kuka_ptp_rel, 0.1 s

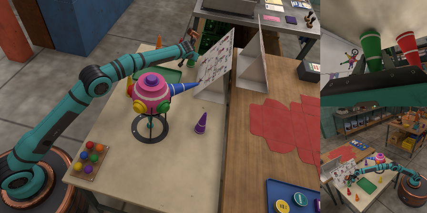R joints -17 50 48 25 42 -36, 1172 408 64, 54 46 -71, -65 76 0, 43. Base. Camera 542 -588 928, 25 59 -77, 94 -33 6

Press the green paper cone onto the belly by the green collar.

PTP_REL {A1 0.11, A2 -0.46, A3 -0.25, A4 -0.21, A5 0.45, A6 0.49}
GRIP(33.3)
